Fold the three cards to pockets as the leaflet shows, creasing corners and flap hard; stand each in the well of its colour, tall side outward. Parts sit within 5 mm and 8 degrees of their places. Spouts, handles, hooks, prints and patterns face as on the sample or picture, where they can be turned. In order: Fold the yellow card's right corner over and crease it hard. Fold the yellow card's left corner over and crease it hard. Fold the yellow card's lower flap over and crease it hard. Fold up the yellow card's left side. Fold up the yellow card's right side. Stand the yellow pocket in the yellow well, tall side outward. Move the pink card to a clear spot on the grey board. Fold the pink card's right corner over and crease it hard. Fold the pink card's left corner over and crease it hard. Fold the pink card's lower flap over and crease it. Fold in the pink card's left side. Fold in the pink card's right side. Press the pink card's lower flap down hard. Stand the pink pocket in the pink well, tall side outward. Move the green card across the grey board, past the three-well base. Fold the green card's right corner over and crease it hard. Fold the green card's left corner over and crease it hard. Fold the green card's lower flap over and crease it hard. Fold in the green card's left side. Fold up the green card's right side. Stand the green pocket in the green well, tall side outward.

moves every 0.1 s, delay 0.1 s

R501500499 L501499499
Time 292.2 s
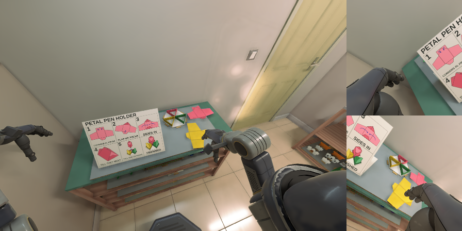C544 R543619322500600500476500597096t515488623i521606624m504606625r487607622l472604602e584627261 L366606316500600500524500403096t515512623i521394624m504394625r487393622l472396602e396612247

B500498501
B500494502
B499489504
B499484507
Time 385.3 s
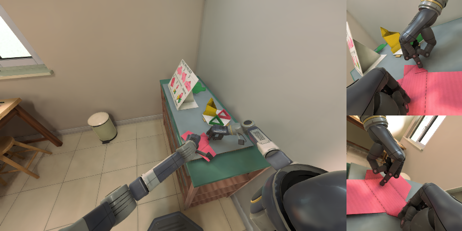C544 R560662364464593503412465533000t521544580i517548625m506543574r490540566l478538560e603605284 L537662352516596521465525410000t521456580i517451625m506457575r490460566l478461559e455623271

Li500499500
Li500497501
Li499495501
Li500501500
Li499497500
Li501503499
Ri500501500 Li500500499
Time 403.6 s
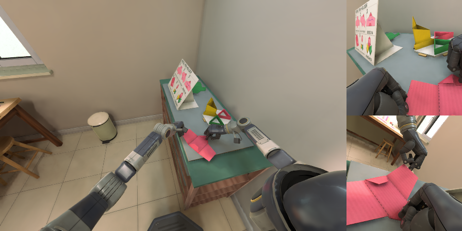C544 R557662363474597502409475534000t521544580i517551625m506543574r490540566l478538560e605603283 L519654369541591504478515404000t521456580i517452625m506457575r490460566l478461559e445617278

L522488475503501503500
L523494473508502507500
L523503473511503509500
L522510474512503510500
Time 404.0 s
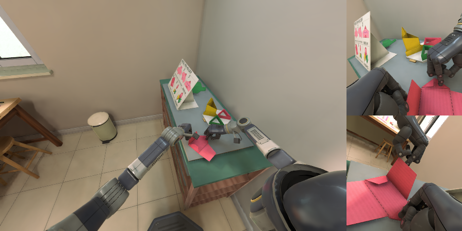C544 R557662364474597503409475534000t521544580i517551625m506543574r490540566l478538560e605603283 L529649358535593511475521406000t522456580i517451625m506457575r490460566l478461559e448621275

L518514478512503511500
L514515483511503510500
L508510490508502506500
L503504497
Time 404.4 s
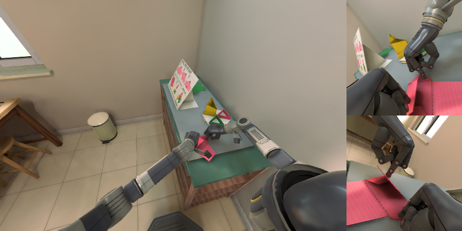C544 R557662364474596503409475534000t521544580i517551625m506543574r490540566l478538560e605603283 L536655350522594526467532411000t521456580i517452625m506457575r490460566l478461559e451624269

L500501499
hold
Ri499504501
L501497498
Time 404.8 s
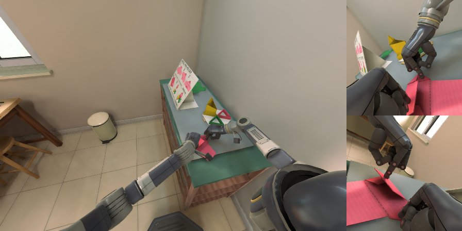C544 R557662364474597503409475534000t521544580i517551625m506543574r490540566l478538560e605603283 L536655350521594527466533412000t521456580i517452625m506457575r490460566l478461559e452625268

Ri499503500 L507487492
L515481484501501502500e506496506
L524489474505502506500e511497503
L530501467509502509500e518499498
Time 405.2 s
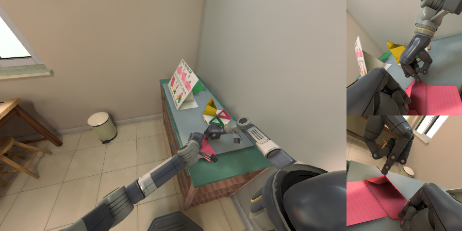C544 R557662364474597503409475534000t521544580i517551625m506543574r490540566l478538560e605603283 L541650345519594529465534413000t521456580i517452625m506457575r490460566l478461559e453624269

L532510466511502511500
L530515468511503511500
L525517472511503510500
L519518478510502509500
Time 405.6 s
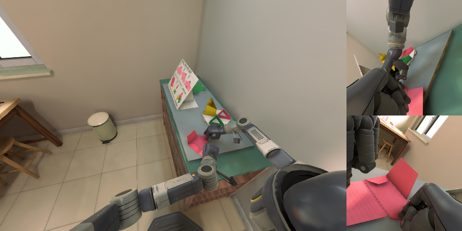C544 R557662364474596503409475534000t521544580i517551625m506543574r490540566l478538560e604603283 L554655332505590543455541420000t521456580i517452625m506457575r490460566l478461559e461623268

L511518488505501505500
L503516496501501502500
L496508502
L493501506
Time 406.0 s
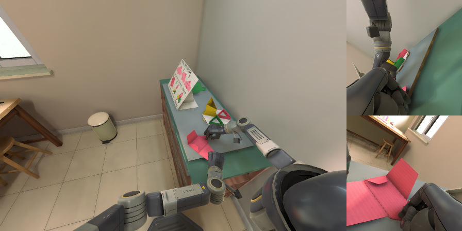C544 R557662364474596503409475534000t521544580i517551625m506543574r490540566l478538560e604603283 L558662328500587549451543424000t521456580i517452625m506457575r490460566l478461559e467623267

L493493506
L493487506
L489481511
L485478515i500499500
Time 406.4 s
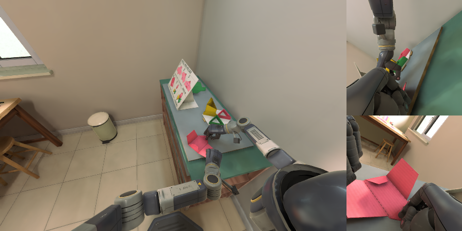C544 R557662364474596503409475534000t521544580i517551625m506543574r490540566l478538560e604603283 L555658331500587549451543424000t521456580i517453624m506457575r490460566l478461559e465623267

L481480519
L479485521
L478489522501500500500e486499506
L478495523501500501500
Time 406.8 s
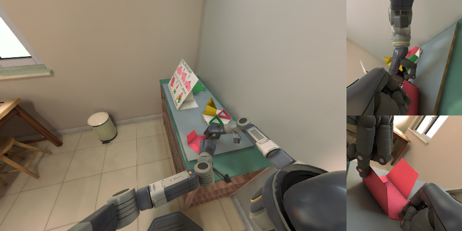C544 R557662364474596503409475534000t521544580i517551625m506543574r490540566l478538560e604603283 L546650339500587549451543424000t521456580i518454624m506457575r490460566l478461559e459624268

L478502522501500502500
L480509520502500501500i499497501
L484513516502500501500i499496501
L488513512
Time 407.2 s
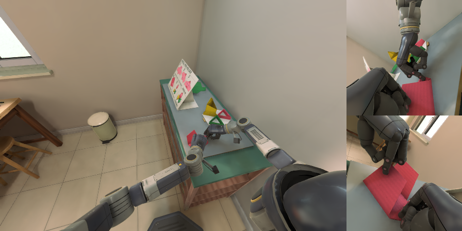C544 R557662364474596503409475534000t521544580i517551625m506543574r490540566l478538560e605603283 L537652349498586551450543425000t521456580i517454624m506457575r490460566l478461559e454624269

L494509505i499496501
hold
Li499495502
hold
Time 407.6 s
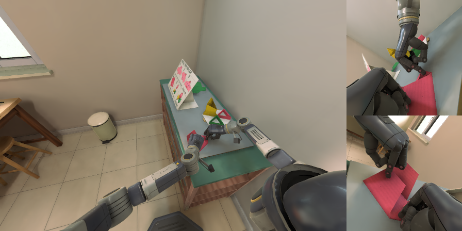C544 R557662364474596503409475534000t521544580i517551625m506543574r490540566l478538560e605603283 L535655351498586551450544425000t521456580i517453624m506457575r490460566l478461559e452624269

L499499499499500499500i500498501
L495497498495499495500
L491496496490498490500
L490495494488497488500i500502499
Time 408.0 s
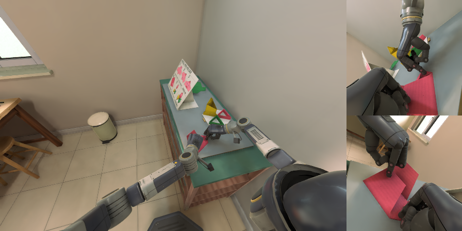C544 R557662364474596503409475534000t521544580i517551625m506543574r490540566l478538560e604603283 L534655351502588547453542422000t521456580i517451625m506457575r490460566l478461559e451625268

Ri500502500 L491495494488497488500
L491496494488497488500
L490496493489497489500
L486497487494498493500i500498501
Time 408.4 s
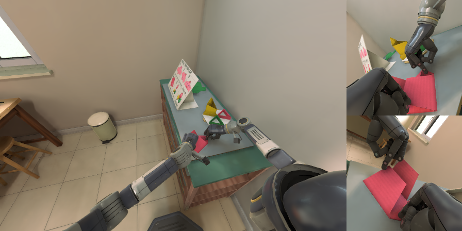C544 R557662364474596503409475534000t521544580i517551625m506543574r490540566l478538560e605603283 L530653347517594530464535413000t521456580i518455624m506457575r490460566l478461559e448626265

Ri499503500 L484499482i500498501
L489504486
L496510494
L504512502
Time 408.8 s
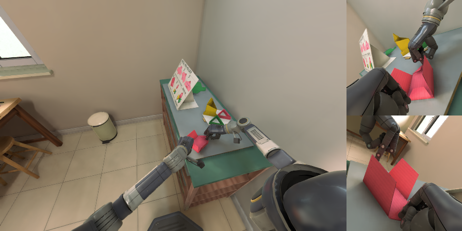C544 R557662364474597503409475534000t521544580i517551625m506543574r490540566l478538560e605603283 L526654342521594528466533412000t521456580i518453624m506457575r490460566l478461559e444630258

L509512508
L510512510
L509510509
L505505505500500500500
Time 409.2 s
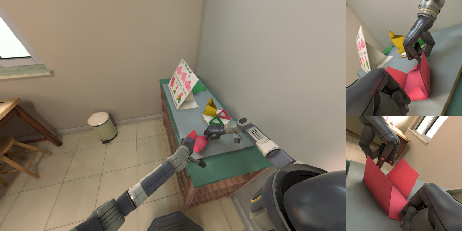C544 R557662364474596503409475534000t521544580i517551625m506543574r490540566l478538560e605603283 L529659345521594527466533412000t521456580i518453624m506457575r490460566l478461559e446629260

hold
hold
L500501499
L500503500
L500505500
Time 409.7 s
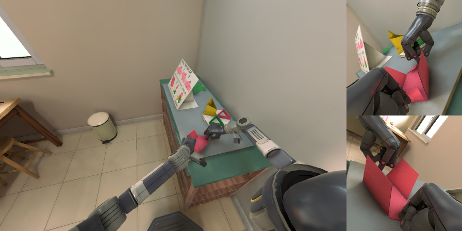C544 R557662364474597503409475534000t521544580i517550625m506543574r490540566l478538560e605603283 L530661346521594527466533412000t521456580i518453624m506457575r490460566l478461559e447628262

L499506500
L499509499
L499512499i499499500
L499513498
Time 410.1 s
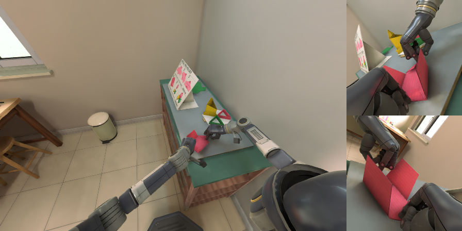C544 R557662364474597503409475534000t521544580i517551625m506543574r490540566l478538560e605603283 L530662347521594528466534412000t521456580i518453624m506457575r490460566l478461559e447628262

hold
Li500499501
hold
Li499497501
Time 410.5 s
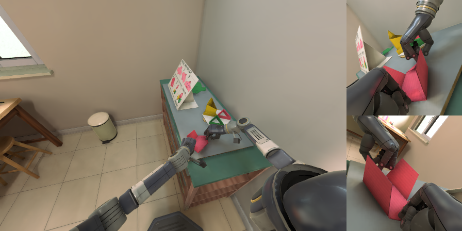C544 R557662364474597503409475534000t521544580i517550625m506543574r490540566l478538560e605603284 L531662347522593529466535413000t521456580i517454624m506457575r490460566l478461559e448629262

hold
Li499497501
hold
hold
Li499497501
Ri499504501
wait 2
Ri499503500 Li499497501
hold
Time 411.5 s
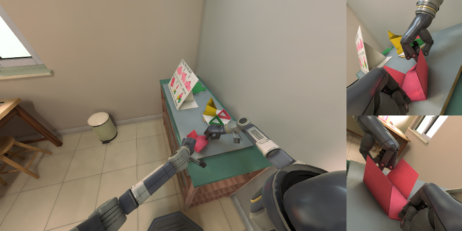C544 R557662364474597503409475534000t521544580i517551625m506543574r490540566l478538560e605603284 L531662347522593529466535413000t521456580i517453624m506457575r490460566l478461559e448629262

Ri500502500
Ri500501500 Li499496501
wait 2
Ri500502500 Li499495502
hold
Ri499503500
Li499496501
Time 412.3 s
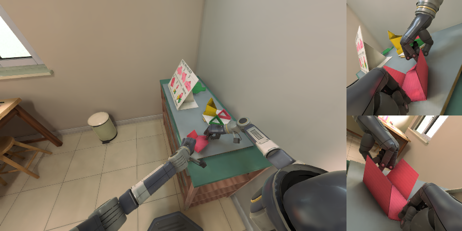C544 R557662364474597503409475534000t521544580i517550625m506543574r490540566l478538560e605603284 L531662347522593529466535413000t521456580i517452624m506457575r490460566l478461559e448629262

Li499496501
Ri499503500 L498511499i499495502
Ri499504500 L498502498i499494502e497499504
L496491497i499495502
L489483492i500499500
L483482483i501504499
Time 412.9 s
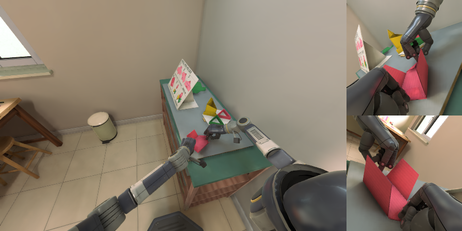C544 R557661364474596503409475534000t521544580i517550625m506543574r490540566l478538560e605603283 L529660346521594527466533412000t521456580i516447626m506457575r490460566l478461559e446628262

Ri499505501 L487490486i501505499
L495497495
hold
hold
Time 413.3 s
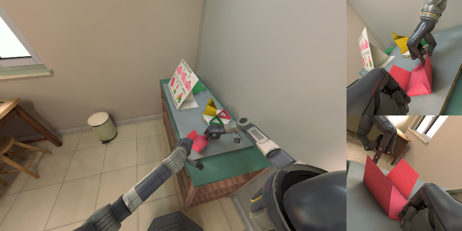C544 R557661364474597503409475534000t521544580i517550625m506543574r490540566l478538560e605603283 L525655341521594528466533412000t521456580i517452625m506457575r490460566l478461559e444631257

hold
hold
R499493498 L489488490
R499482498498500499500 L480475481
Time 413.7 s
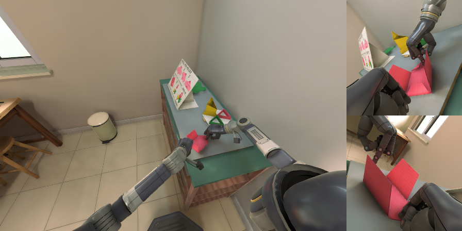C544 R557661363474597502409475534000t521544580i517550625m506543574r490540566l478538560e605603283 L524655340520594527466533412000t521456580i517452625m506457575r490460566l478461559e443630257

R500478499493503503500i500502500 L485464485
R502483499488507506500i500499500e502490508 L495460494
R503487498486508508500i500498500e502491507 L499474499
R504487496486507509500e501495505
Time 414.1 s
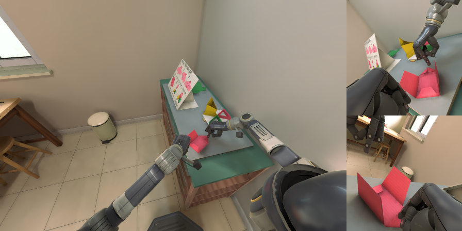C544 R558654363469595492413475543000t521544580i517548625m506543574r490540566l478538560e607600284 L519640336521594528466533412000t521456580i517452625m506457575r490460566l478461559e442632254

R506487492486507509500
R507488490486507509500
R507491488486508510500
R506496487487508511500
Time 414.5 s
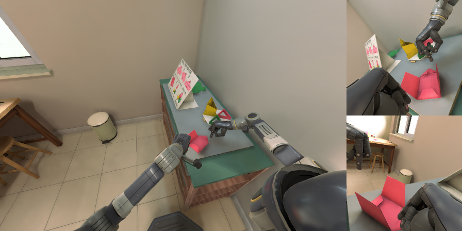C544 R560648359454585476423474558000t521544580i517547624m506543574r490540566l478538560e607598284 L519639335520594527466533412000t521456580i517452625m506457575r490460566l478461559e442631255

R504501489488507512500
R502505493489507511500
R500505496493504506500
hold
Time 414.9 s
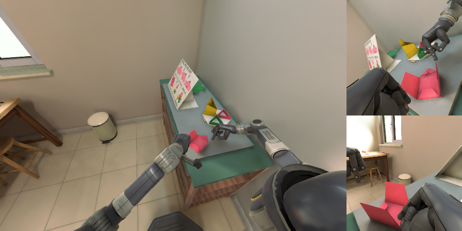C544 R561649355437571468434474571000t521544580i517547624m506543574r490540566l478538560e606602281 L519640336520594527466533412000t521456580i517452625m506457575r490460566l478461559e441631255

R499499499500500500500
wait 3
Rt500500502i499504501m500500501
Rt500499515i498518504m500501511
Rt497483538i500537505m499510532
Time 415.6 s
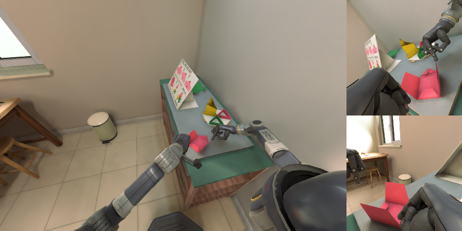C544 R561649355437571468434474571000t521544581i517547624m506543575r490540566l478538560e605602281 L519640336520594527466533412000t521456580i517452625m506457575r490460566l478461559e442631255

Rt494455542i504547502m499538547l501500500
Rt495448527i505540498m500559538
Ri506526496m501553519
Rt500481497i504514496m501527502
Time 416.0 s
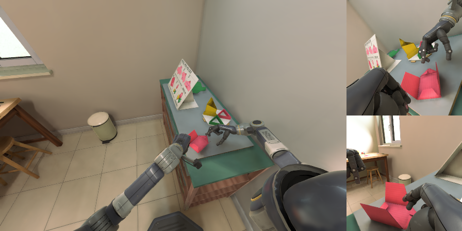C544 R561649355437571468434474571076t515500625i520596627m505587625r490540566l478538560e606602281 L519640336520594527466533412000t521456580i517452625m506457575r490460566l478461559e442631255

Rt500492498m501510499l501501500
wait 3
Rm500501500
hold
Rt500502501i500499501m500499500
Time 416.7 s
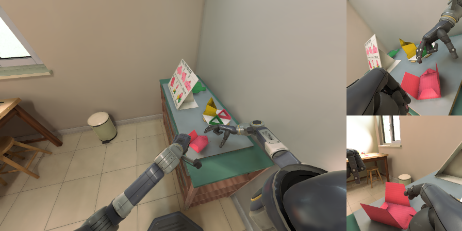C544 R561649355437571468434474571096t515488623i524606624m506606625r490540566l479539560e606602281 L519640336520594527466533412000t521456580i517452625m506457575r490460566l478461559e442631255

Rt500515501i500486501m500490500
R498500498t500517501i500484501m500487500
R497501498i500487500m500488500
R497501498t500512500i500489500m500488500
R498501498t500513500i500487500m500488500
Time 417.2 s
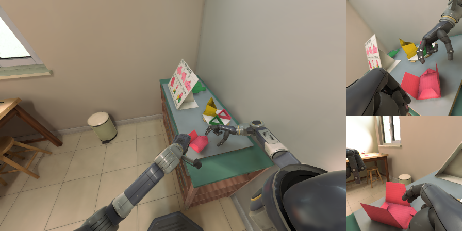C544 R560649355437571468434474571074t515504624i523590625m506594625r490540566l479539560e605603281 L519640336520594527466533412000t521456580i517452625m506457575r490460566l478461559e442631255

R498501498t500514500i500487500m500488500
R497501498t500511500i500488500m500488500
R497501498t500509500i500488500m500488500
R498501498t500508500i500495500m500488500
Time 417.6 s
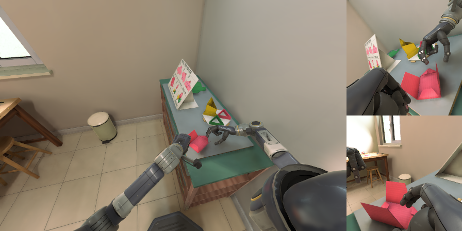C544 R560650354437571468434474571045t515518624i523576625m506580625r490540566l479539560e605603280 L519640336520594527466533412000t521456580i517452625m506457575r490460566l478461559e442631255

R498501498t500502500i500495500m500495500
R497501498t500502500m500495500
R497501498i500499500m500499500
R498501498t501507499i500497499m500496499r500500498l500500499
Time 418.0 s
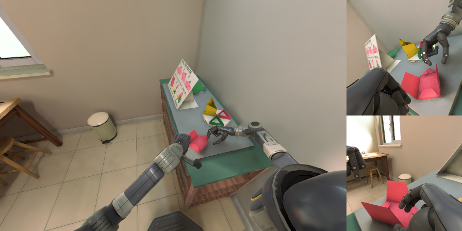C544 R559651354437571468434474571030t515524624i523568625m506570625r490540566l479539560e605604280 L519640336520594527466533412000t521456580i517452625m506457575r490460566l478461559e442631255

R498501498t500502500i500498500m500499500r500500499l500499500e501498501
R498501498t500507498i500496499m500496499r500500499l500500499
R498500498t500499500i500501500m500501500r500500501l500500501
R498500498
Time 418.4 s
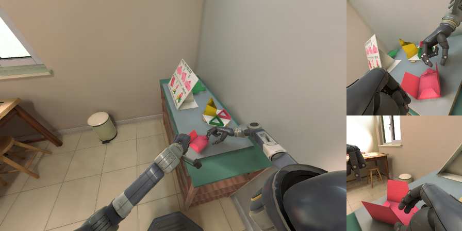C544 R558652354437571468434474571023t515528624i523565625m506567625r490540565l479539559e605604280 L519640336520594527466533412000t521456580i517452625m506457575r490460566l478461559e442631255

R498501498i500503501m500502501
R498501498t500498501
R497501498
R495504497t500501500i500499500m500499500
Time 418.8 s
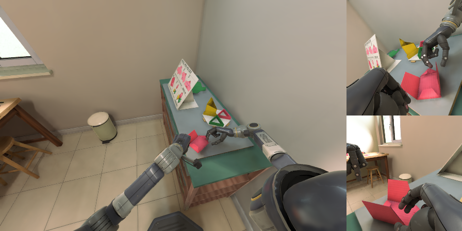C544 R558652353437571468434474571026t515527624i524568625m506568625r490540566l479539560e605604280 L519640336520594527466533412000t521456580i517452625m506457575r490460566l478461559e442631255

R491508494t500508499i500496499m500496499r500500499l500500498
R490509494t500505500i500494500m500495500r499500500l501500500
R493506496m500495500r500500501
R496503497t500502500i500496500m500496500r500500501l500500501
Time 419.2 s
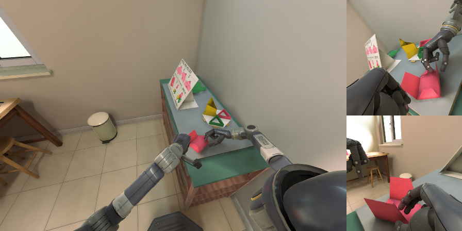C544 R554656352437571468434474571018t515532624i524564625m506565625r490540566l479539559e604606278 L519640336520594527466533412000t521456580i517452625m506457575r490460566l478461559e442631255

Rt500503500i500495500m500495500
Rt500504500i500495500m500495500
Ri500495500m500495500
Rt500504500i500494500m500495500
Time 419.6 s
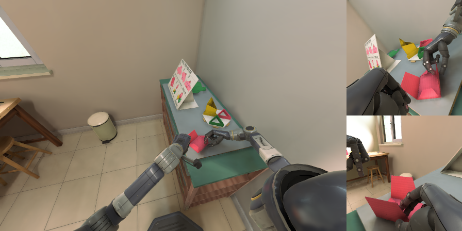C544 R554657351437571468434474571010t515534624i524559626m506559625r490540566l478539560e603607278 L519640336520594527466533412000t521456580i517452625m506457575r490460566l478461559e442631255

R500498499t500504500i500495500m500495500
Rt500504500i500495500m500495500
R499498499t500504500m500496500
R499496499t500501499m500499499
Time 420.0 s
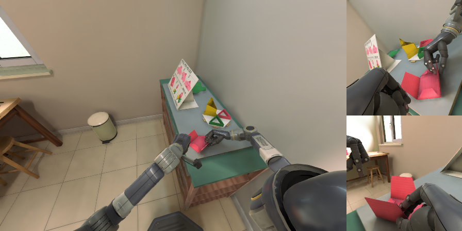C544 R554656351437571468434474571000t515538624i524553626m506553625r490540566l478539560e603607278 L519640336520594527466533412000t521456580i517452625m506457575r490460566l478461559e442631255

R499493499t500508497i499496498m500497498r500500498l501500498
R499488499t501514494i498493496m499495496r500500497l501500497
R499481499t502517493i498492496m499493496e507492498
R500475499t502516494r500500497l501500497e509490498
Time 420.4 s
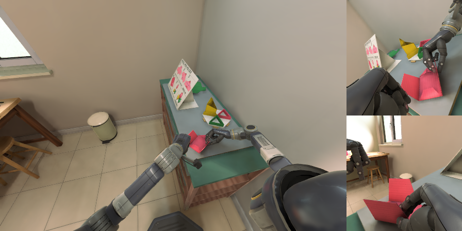C544 R554653351437571468434474571000t515539624i524551625m506552625r490540565l479539558e604606277 L519640336520594527466533412000t521456580i517452625m506457575r490460566l478461559e442631255

R500472499r500500497e509490497
R499478498l501500498
Rr500500497l500500498
hold
